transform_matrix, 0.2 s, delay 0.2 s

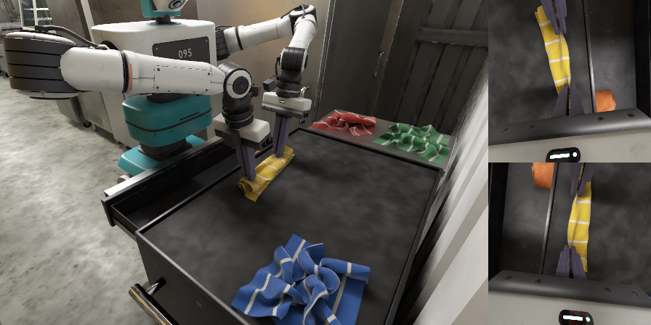R 435 -72 986, 2 21 -98, 100 1 2, 3. L 432 72 985, 2 -20 -98, -100 -1 -2, 4. Base. Camera 780 -538 1382, -52 67 -53, 79 61 0
right matrix: -0.011 1.000 0.020 0.435 0.978 0.007 0.209 -0.072 0.209 0.022 -0.978 0.986; gripper: 0.003
left matrix: 0.005 -1.000 0.019 0.432 -0.979 -0.008 -0.204 0.072 0.204 -0.017 -0.979 0.985; gripper: 0.004
base: 0.000 0.000 0.000

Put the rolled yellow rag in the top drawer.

right matrix: 0.007 1.000 -0.013 0.398 0.979 -0.004 0.205 -0.072 0.205 -0.014 -0.979 1.014; gripper: 0.005
left matrix: 0.005 -1.000 -0.020 0.399 -0.979 -0.001 -0.204 0.072 0.204 0.021 -0.979 1.013; gripper: 0.000
